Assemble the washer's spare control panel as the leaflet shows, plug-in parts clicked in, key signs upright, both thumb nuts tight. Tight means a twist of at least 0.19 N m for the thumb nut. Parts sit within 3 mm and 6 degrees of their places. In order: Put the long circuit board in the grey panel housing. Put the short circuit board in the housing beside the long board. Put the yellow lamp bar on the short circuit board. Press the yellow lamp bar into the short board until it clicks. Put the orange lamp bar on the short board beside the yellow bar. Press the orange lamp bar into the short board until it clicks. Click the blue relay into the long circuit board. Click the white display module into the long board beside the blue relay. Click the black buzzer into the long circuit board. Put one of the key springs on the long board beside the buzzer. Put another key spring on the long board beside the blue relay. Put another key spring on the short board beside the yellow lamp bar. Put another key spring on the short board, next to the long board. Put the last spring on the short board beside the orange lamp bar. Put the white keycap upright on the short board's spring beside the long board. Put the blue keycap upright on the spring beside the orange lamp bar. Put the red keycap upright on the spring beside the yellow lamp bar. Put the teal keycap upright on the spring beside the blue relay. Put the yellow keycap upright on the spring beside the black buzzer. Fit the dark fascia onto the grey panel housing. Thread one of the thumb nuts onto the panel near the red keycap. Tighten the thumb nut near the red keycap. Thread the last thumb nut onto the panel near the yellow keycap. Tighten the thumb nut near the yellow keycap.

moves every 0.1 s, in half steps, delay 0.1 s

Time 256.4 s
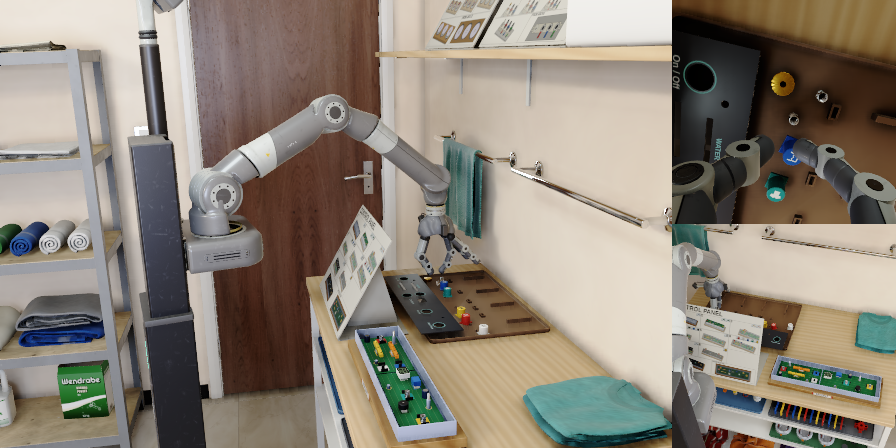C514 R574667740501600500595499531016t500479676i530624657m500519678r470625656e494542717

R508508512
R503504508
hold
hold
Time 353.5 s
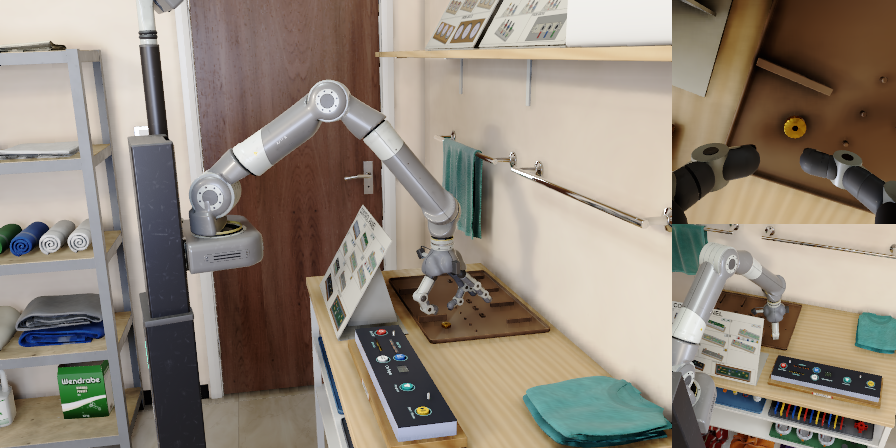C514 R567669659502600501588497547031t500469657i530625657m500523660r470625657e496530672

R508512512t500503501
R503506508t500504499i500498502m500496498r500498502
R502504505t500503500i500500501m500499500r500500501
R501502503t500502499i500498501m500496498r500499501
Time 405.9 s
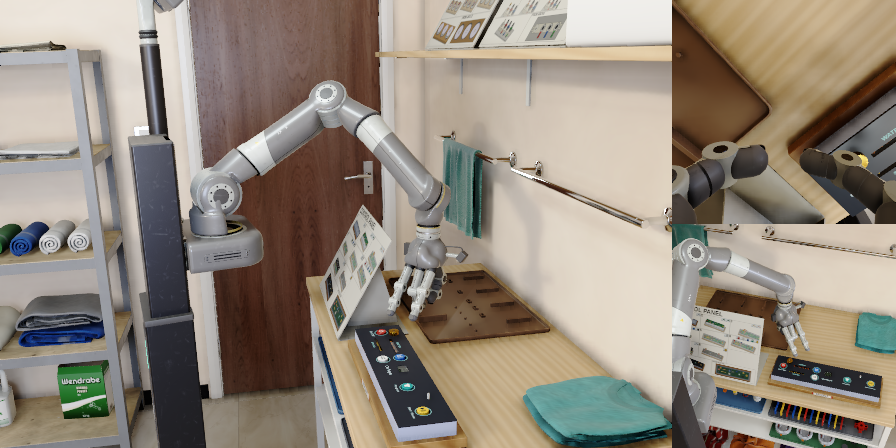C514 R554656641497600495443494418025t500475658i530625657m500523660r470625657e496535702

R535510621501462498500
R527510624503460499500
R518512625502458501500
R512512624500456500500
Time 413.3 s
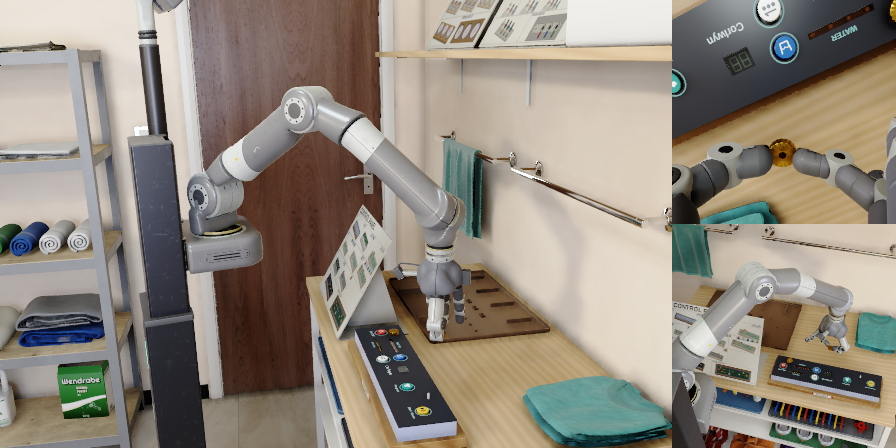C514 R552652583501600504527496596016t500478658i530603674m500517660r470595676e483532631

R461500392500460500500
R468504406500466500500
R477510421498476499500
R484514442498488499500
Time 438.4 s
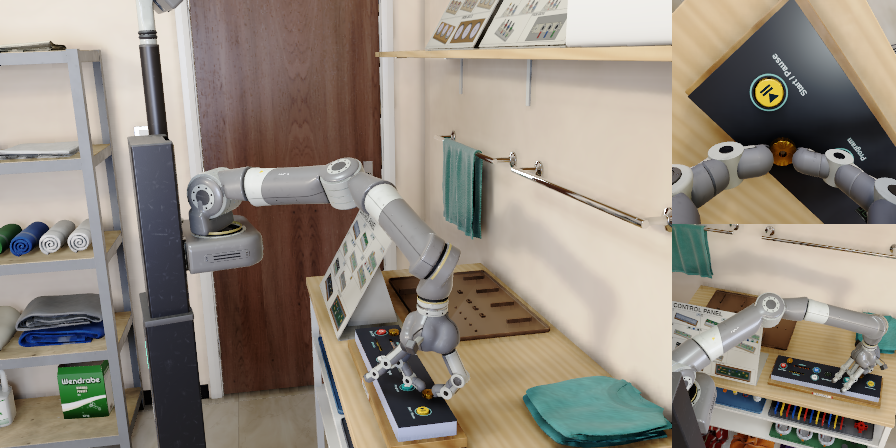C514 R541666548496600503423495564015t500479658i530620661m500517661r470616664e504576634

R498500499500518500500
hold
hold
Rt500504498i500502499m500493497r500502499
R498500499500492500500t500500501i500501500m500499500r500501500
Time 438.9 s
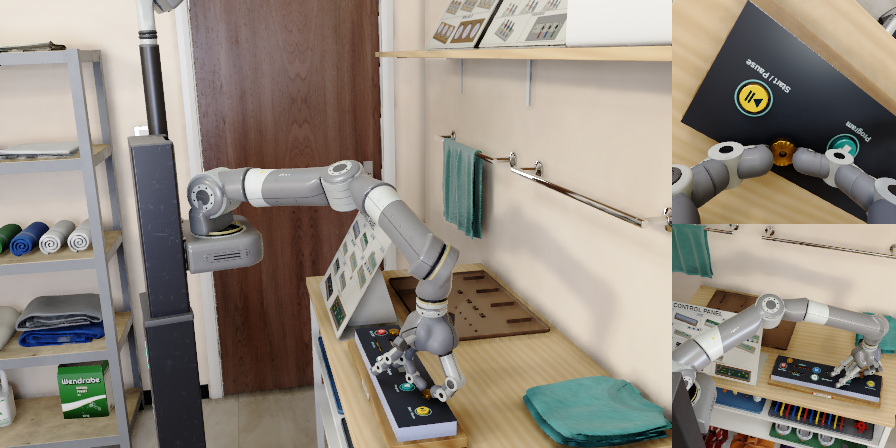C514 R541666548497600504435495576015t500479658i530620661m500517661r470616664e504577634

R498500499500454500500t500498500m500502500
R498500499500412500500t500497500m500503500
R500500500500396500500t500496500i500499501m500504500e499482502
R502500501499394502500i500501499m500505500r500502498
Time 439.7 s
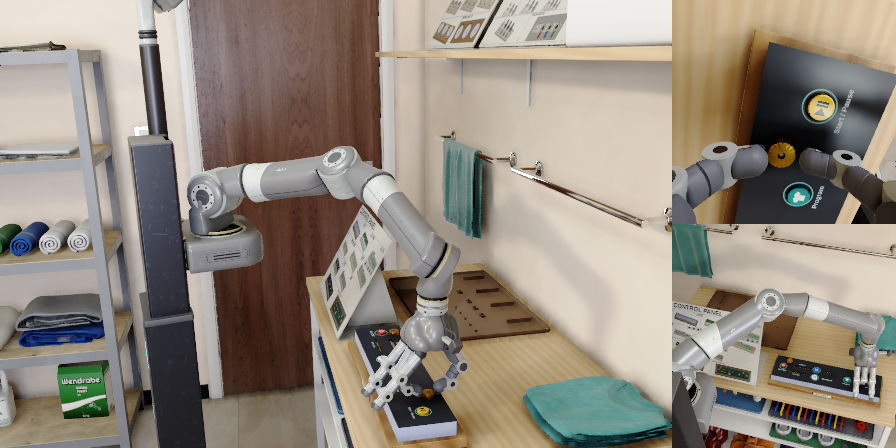C514 R541666547495600498409495458025t500474658i530623658m500523660r470620662e503569634

R502500501500394500500i500501499r500504496
R502498501500394500500i500503497r500505496
R500498500500396500500e487472490
R500498500500396500500
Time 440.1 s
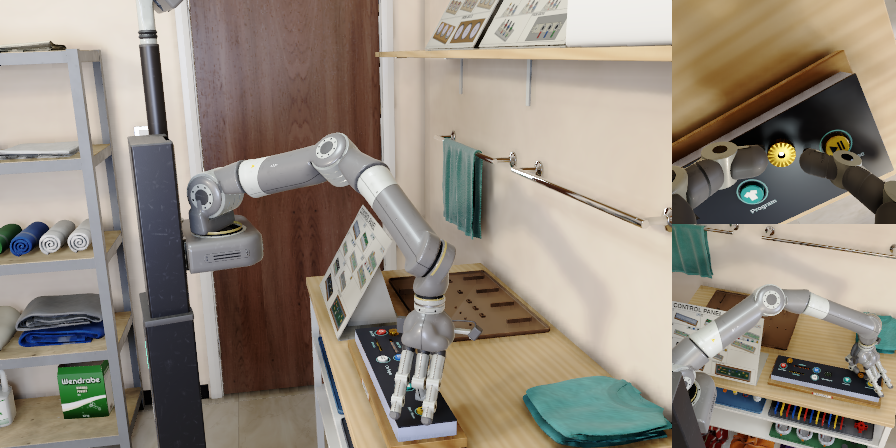C514 R541666547499600495470495405026t500474657i530622659m500523660r470623659e500561632

R500500500500394500500r500501499
R500500500499394502500
R497500501499396502500
R499498502502398501500
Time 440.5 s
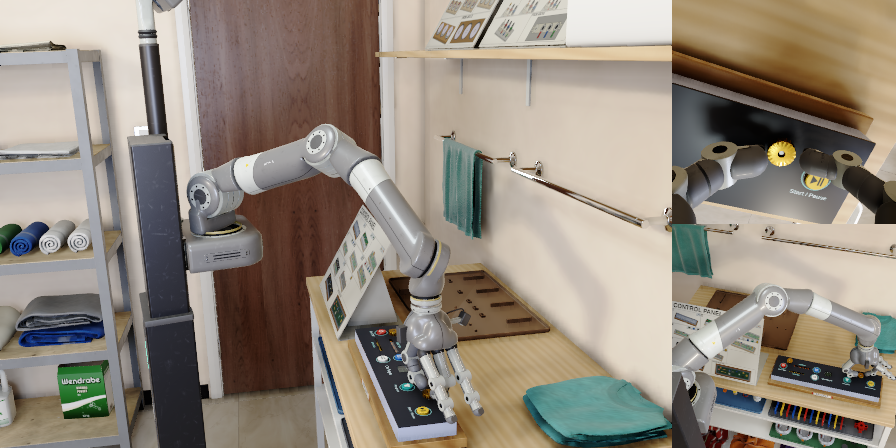C514 R541666547502600495550494413026t500474657i530622659m500523660r470625657e496555628

R500498500502398501500
R501498498500400500500
R501500503500400500500
R499500502500398500500
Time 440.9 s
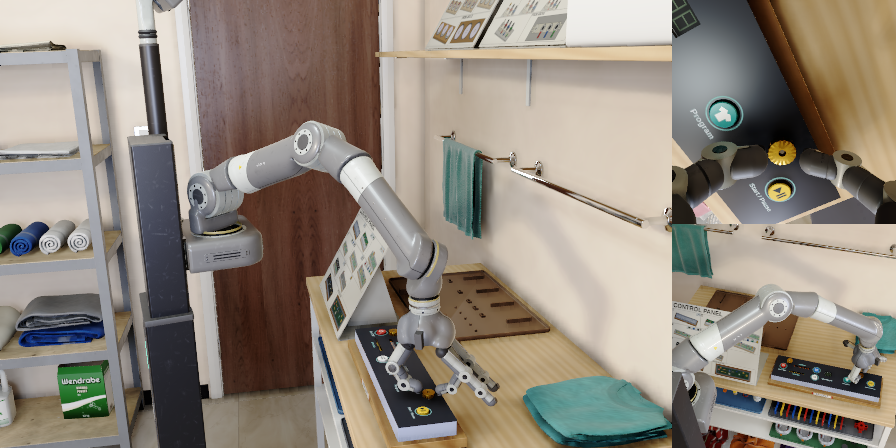C514 R541666547505600498597495475026t500474657i530622659m500523660r470625657e489551622

R500500500502400501500
R500500500502400501500
R500500500500400500500
R498498499500400500500e487510481
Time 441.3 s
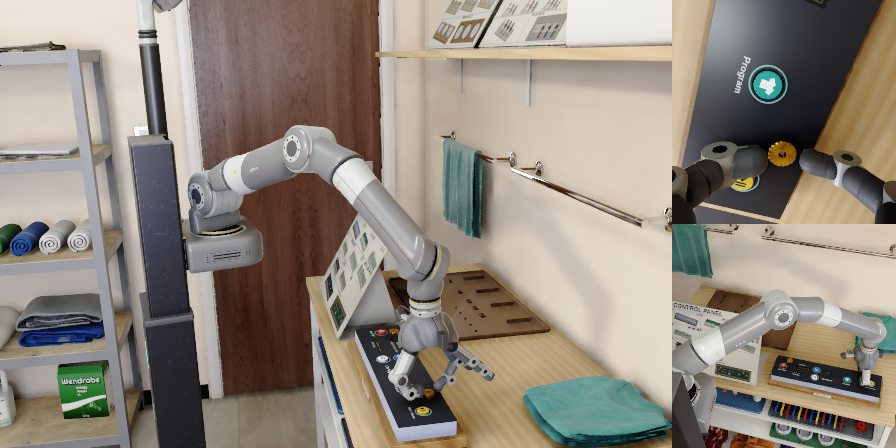C514 R541666548504600503585495552026t500474657i530622659m500523660r470625657e484552615

R497500501500400500500
R499502502502400501500
R500500500502400501500
R500500500500410500500
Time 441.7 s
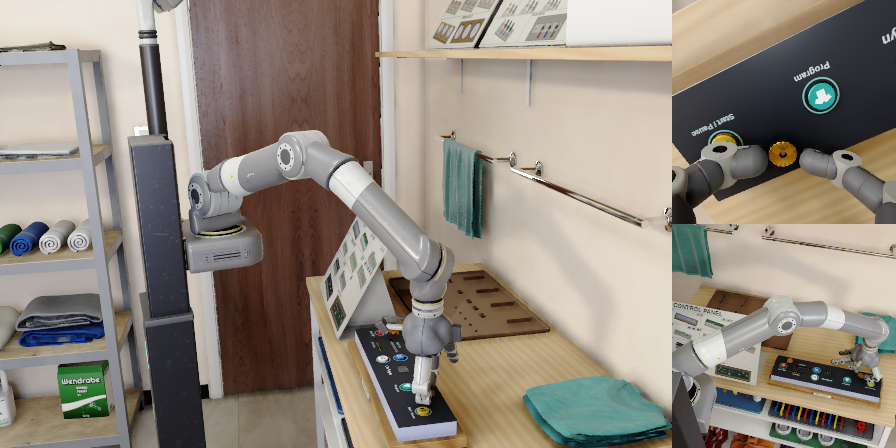C514 R541666548501600505533495594026t500474657i530622659m500523660r470625657e481554611

R500498500500448500500
R499500502500484500500
R500500500
hold
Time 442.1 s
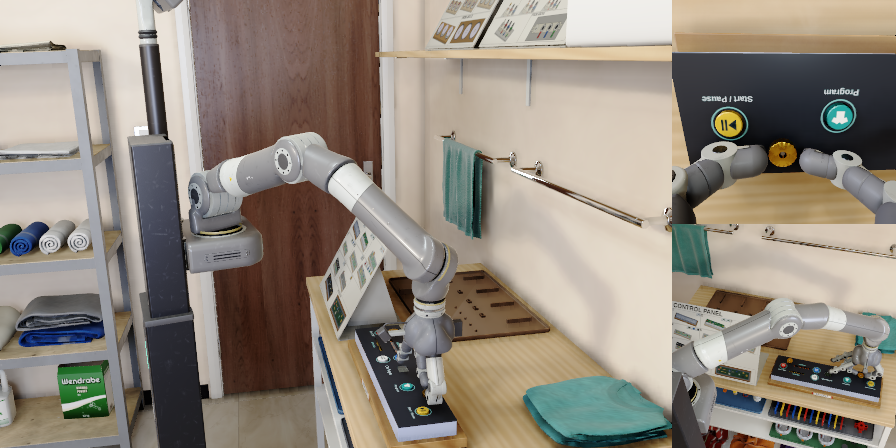C514 R541666548499600505490495599026t500474657i530622659m500523660r470625657e480555609

Rt500505500i500503498m500495500
hold
R500500500500502500500m500495500
Rt500503500m500495500
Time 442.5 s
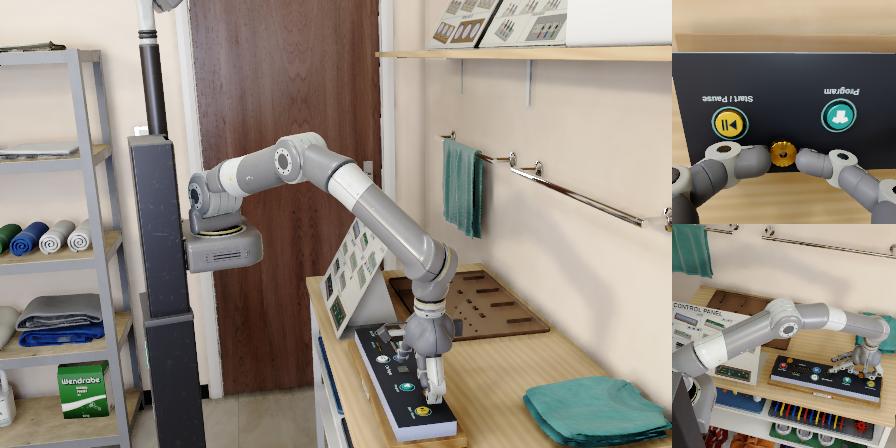C514 R541666548499600505490495599018t500478657i530624658m500519660r470625657e480555609

Rt500498500m500499500
R499500502500502500500t500501499i500498502m500495498r500498502
Rt500504497i500493506m500490494r500494506
R500500500t500507496i500493506m500487493r500493506
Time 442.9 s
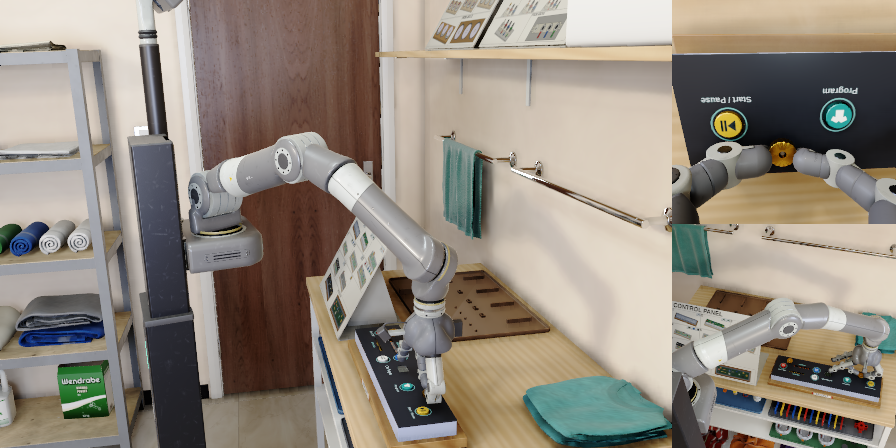C514 R541666548499600505492495600017t500478658i530624658m500518660r470624658e480555609

Ri500492506r500493506
Rt500508496i500492506m500486493r500492506
Ri500492506r500492506
Ri500508494r500504497
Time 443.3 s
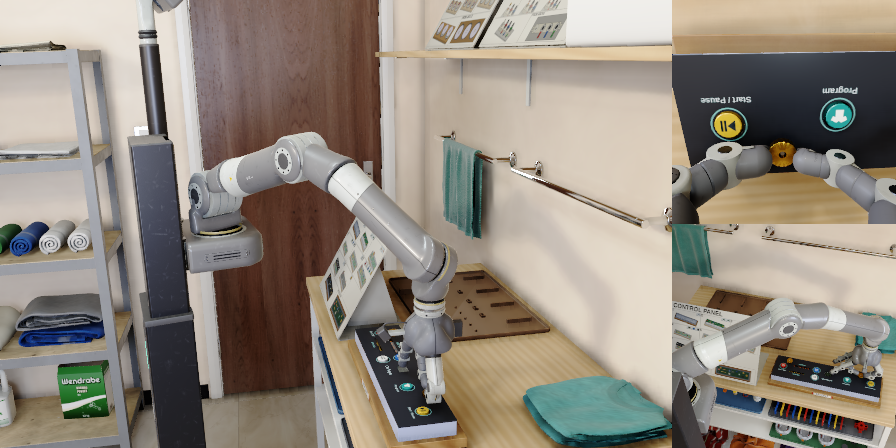C514 R541666548499600505492495600016t500478657i530614666m500518660r470614666e480555609

Ri500508494r500506495
Rr500504497
Ri500504496r500503497
Ri500505495r500503497
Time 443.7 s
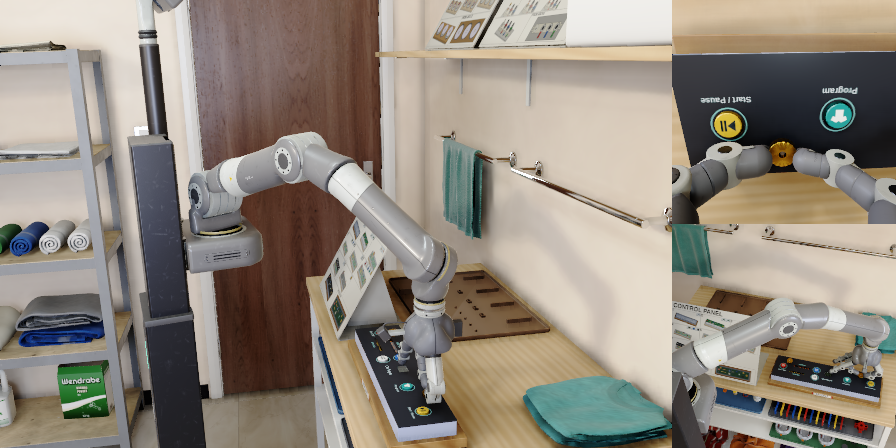C514 R541666548499600505492495600016t500478658i530620661m500518660r470616664e480555609

Ri500506495
Ri500503497
hold
hold
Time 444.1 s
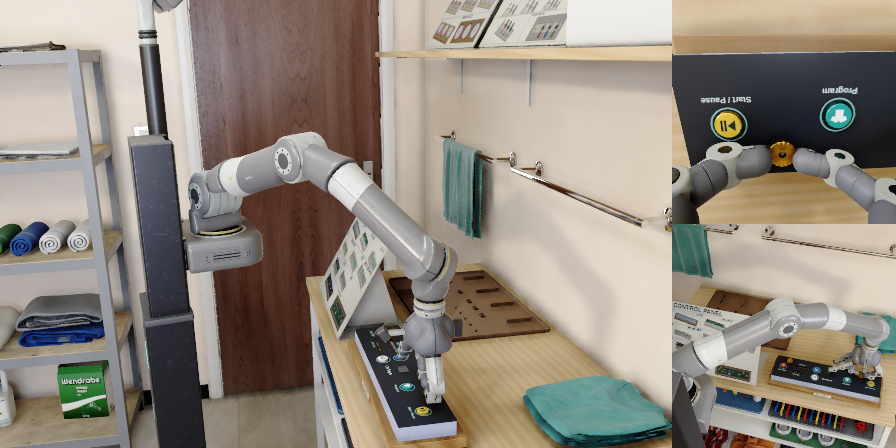C514 R541666548499600505492495600016t500478658i530627655m500518660r470614666e480555609

hold
R500500500503544499500
R501500498503590499500
R501500498502604501500
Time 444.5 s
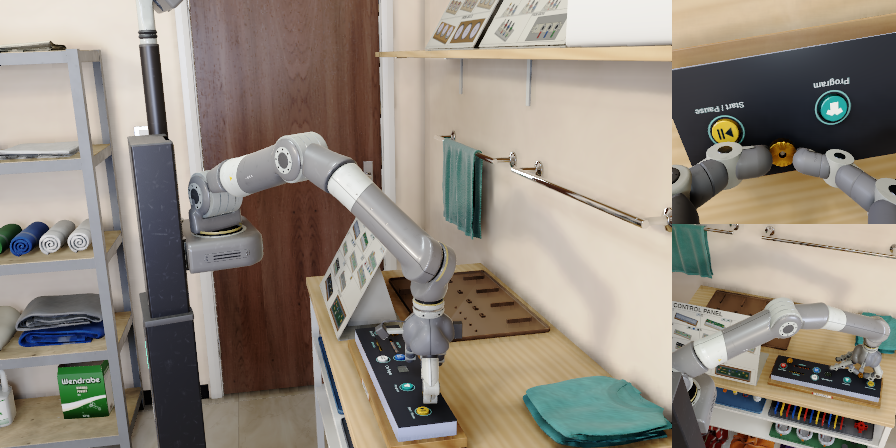C514 R541666548501600506516494599016t500478657i530620661m500518660r470614666e480555609

R501500498500604500500
R501500498500602500500
R500500500500602500500e521488527
R500500500500604500500
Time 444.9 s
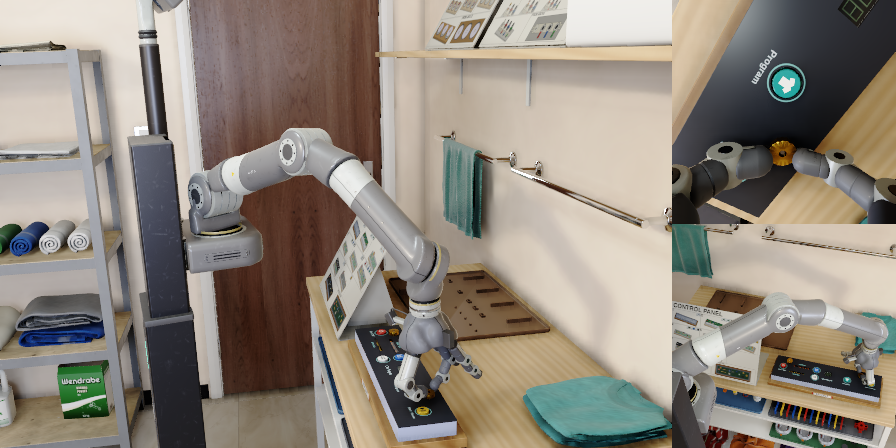C514 R541666548505600504582493557016t500479657i530620661m500517660r470614666e482553613

R500500500500604500500
R500500500500602500500
R500500500500602500500
R500500500498602499500
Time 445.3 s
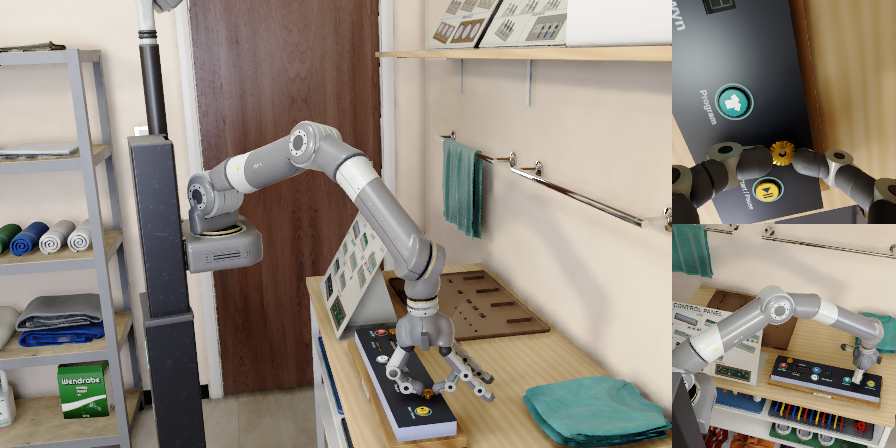C514 R541666547506600500599494489015t500478657i530620661m500517660r470614666e487551620

R500500500498604499500
R500500500500604500500
R500500500500602500500
R500500500500602500500
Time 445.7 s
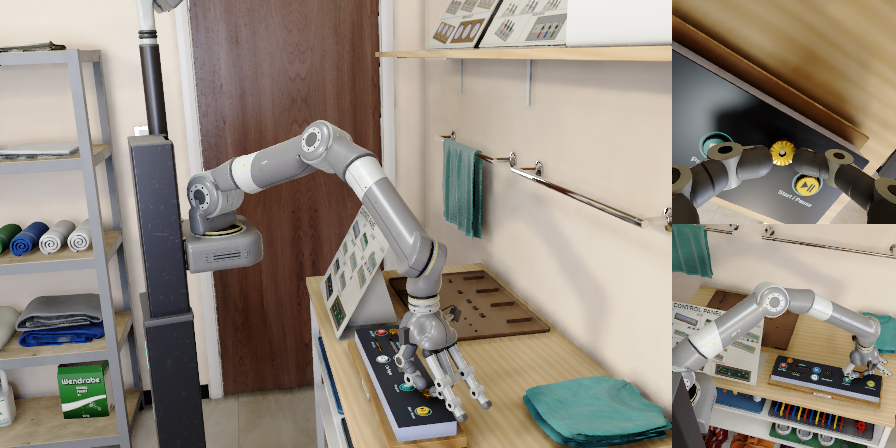C514 R541666547504600495552493415015t500478658i530620661m500517660r470614666e493552627

R500500500500602500500e531534529
R500500500499602502500
R500500500499604502500
R500500500498604499500
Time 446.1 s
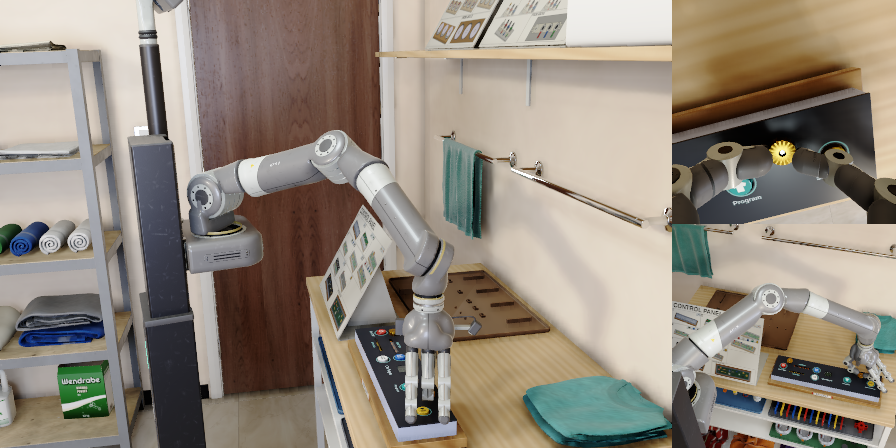C514 R541666547498600494475494403015t500478658i530620661m500517660r470614666e500559633

R500500500498602499500
R500500500500602500500
R500500500500604500500
R500500500500602500500
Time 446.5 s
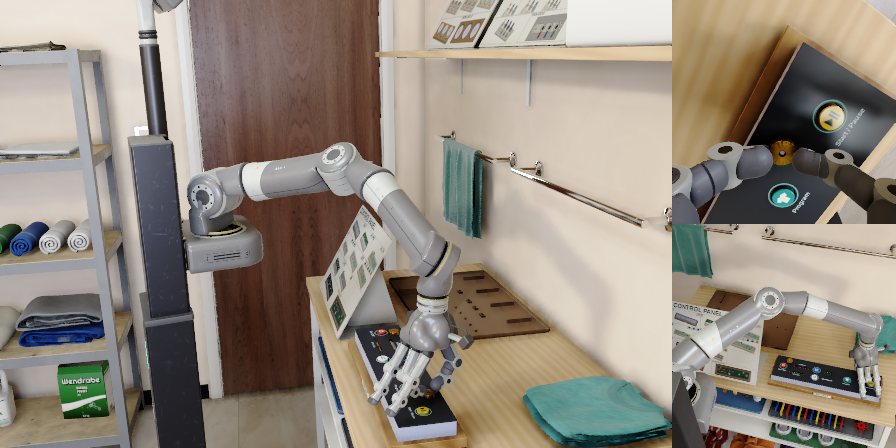C514 R541666548494600497413493452015t500478658i530620661m500517660r470614666e503567634

R500500500500602500500
R501500498500604500500
R500500500500604500500
R498500499500602500500
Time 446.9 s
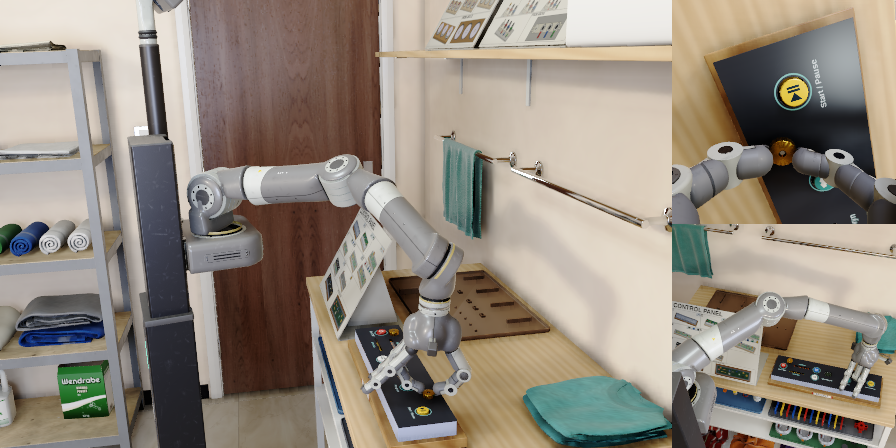C514 R541666548494600502405493530015t500478658i530620661m500517661r470614666e503574633

R500500500500596500500e503528497
R500500500500558500500
R498500499500518500500
hold
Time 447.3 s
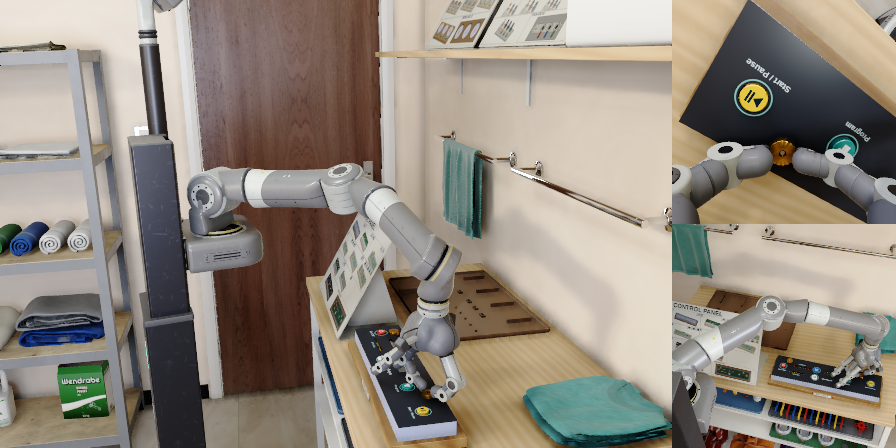C514 R541666548496600505435493576015t500478658i530620661m500517661r470614666e504579633

hold
Rt500504498i500502499m500493497r500502499
R498500499500490500500t500499500i500501500m500499500r500501500
R498500499498452499500t500498500m500502500
R498500499498414499500t500497500m500503500
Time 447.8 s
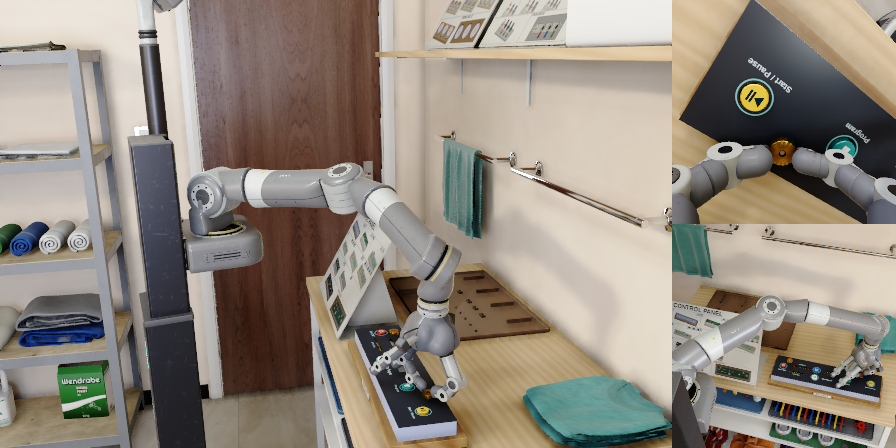C514 R541666548496600505433493574015t500478658i530621661m500517661r470615666e504578633

R500500500498396499500t500496500m500504500
R500500500500394500500t500497500i500501499m500505500r500503497
R500498500500394500500t500499500i500503497r500507494
R501498498500394500500i500504496r500506496
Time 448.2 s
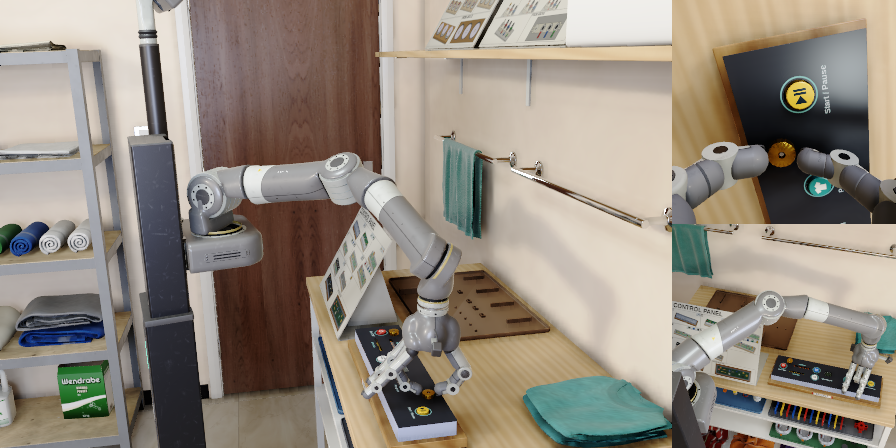C514 R541666547494600500400494498024t500475657i530619662m500522661r470613667e504573634

R500498500500394500500
R500498500500394500500r500505495e495472498
R502498501500394500500i500503497m500500499r500507494
R502500501500394500500
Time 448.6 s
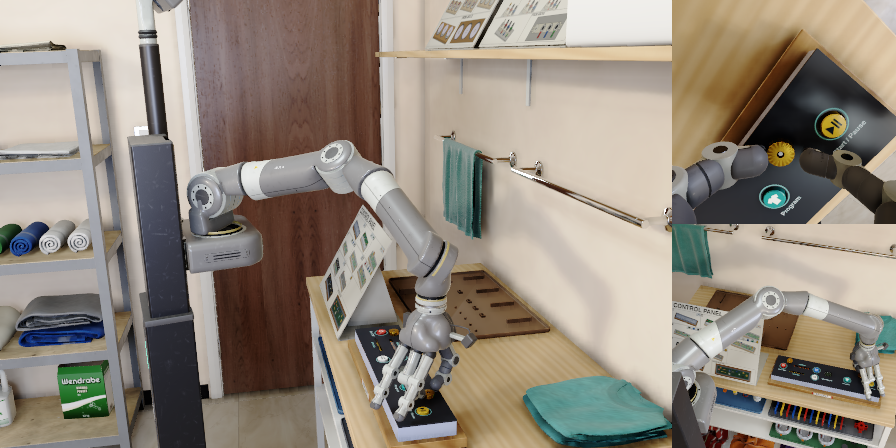C514 R541666547497600496434495425025t500475657i530619662m500523661r470619662e502566634

R500500500500396500500i500503497
R498498499500396500500i500507494
R499498502500394500500r500501499
R502500501500394500500i500508493
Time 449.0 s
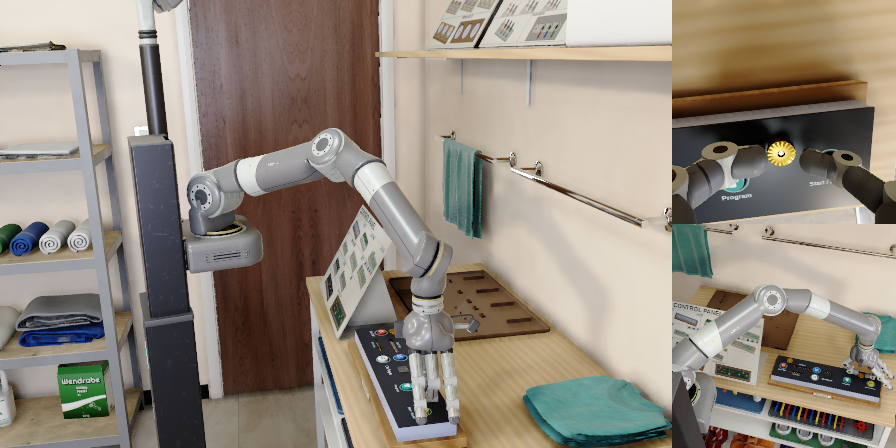C514 R541666547501600495511495401025t500475658i530620661m500523660r470624657e498558631

R500500500500396500500i500503497
R500498500500398500500
R499498502500398500500
R499498502500400500500e479494473
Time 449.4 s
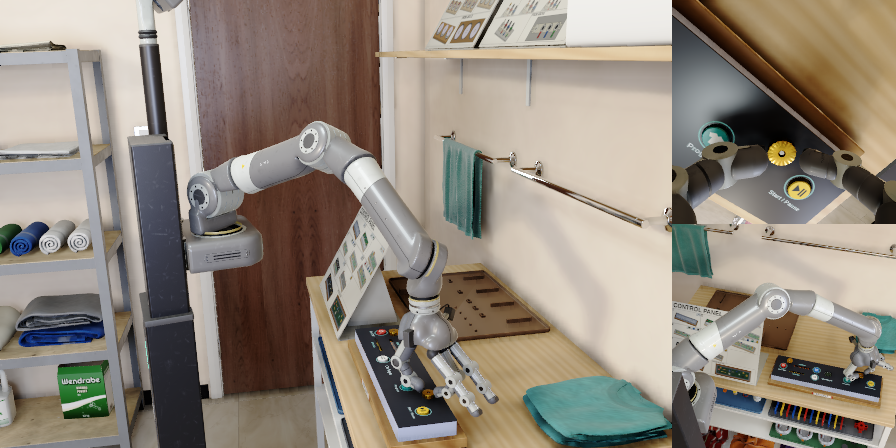C514 R541666547505600497580494440025t500475658i530624657m500523660r470625657e492552625

R500500500499400502500
R502500501499400502500
R500500500502400501500
R498500499502400501500
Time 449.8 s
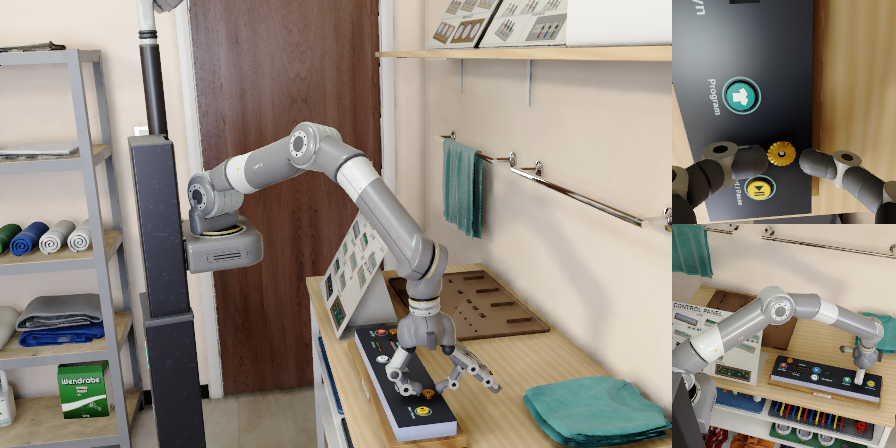C514 R542666548505600500599495515025t500475658i530624657m500523660r470625657e487551619

R500500500500400500500
R501500503500400500500
R499500502500400500500
R497500501502400501500
